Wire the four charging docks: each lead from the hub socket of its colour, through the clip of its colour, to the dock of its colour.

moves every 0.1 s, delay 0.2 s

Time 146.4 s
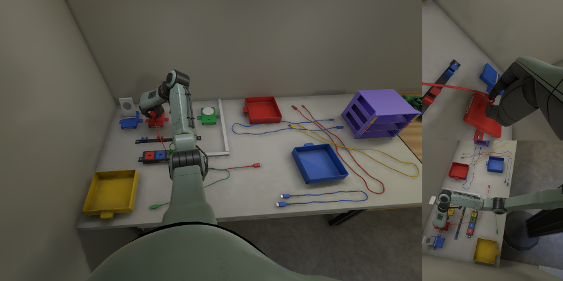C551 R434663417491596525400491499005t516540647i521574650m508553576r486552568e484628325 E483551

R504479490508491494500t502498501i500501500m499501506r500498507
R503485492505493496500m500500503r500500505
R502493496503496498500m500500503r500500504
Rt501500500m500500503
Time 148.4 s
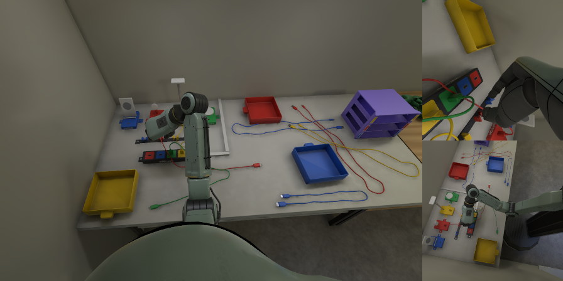C551 R450660380480589541407497462011t519535649i521578650m508553589r486548580e494653300 E483551

R498516504
R497519504
R498518503
R499514501
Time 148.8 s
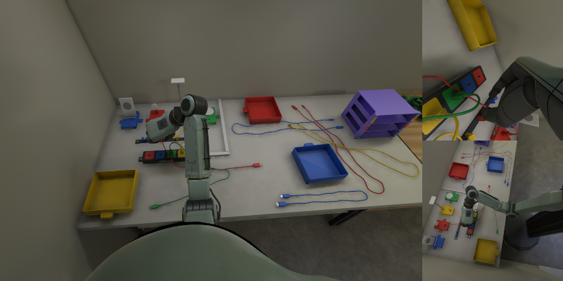C551 R449665381480589541407497462011t519535649i521578650m508553589r486548580e494654299 E483551

R500508500
R500503500
hold
hold
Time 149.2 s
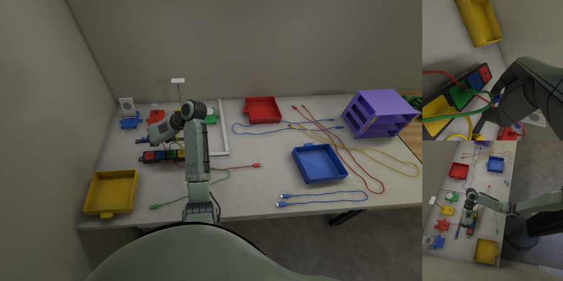C551 R449670382480589541407496462011t519535649i521578650m508553589r486548580e494654297 E483551

R500500500
Rt500501500i500499500
Rt500505500i500496500
hold
Rt500504500i500495500
Rt500504500i501495500
Rt500504500i501495500
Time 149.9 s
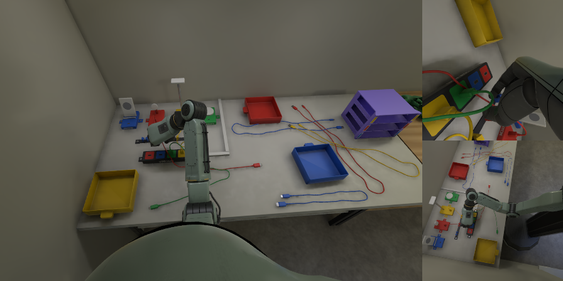C551 R449670382480589541407497462005t520539649i521574650m508553589r486548580e494654297 E483551

Rt500504500i501495500
Rt500504500i500495500
Rt500504500i500495500
Rt500504500i501495500
